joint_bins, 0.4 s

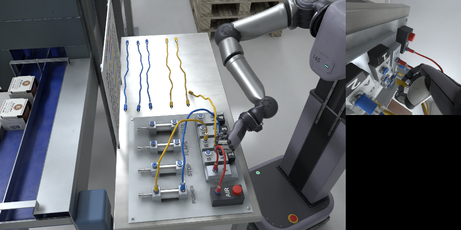R joints 73 23 75 109 0 80 -151, 525 31 95, 72 -50 -48, 57 82 -2, 1, tips 14 29 90, 16 48 92, 6 38 53, -8 36 47. Torso joints 846. Base. Camera 897 544 893, -29 -62 -73, -91 42 -1

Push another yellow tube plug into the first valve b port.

127 130 129 121 127 120 127 0 127 122 131 127 134 131 128 128 128 128 128 128 128 128 128 128
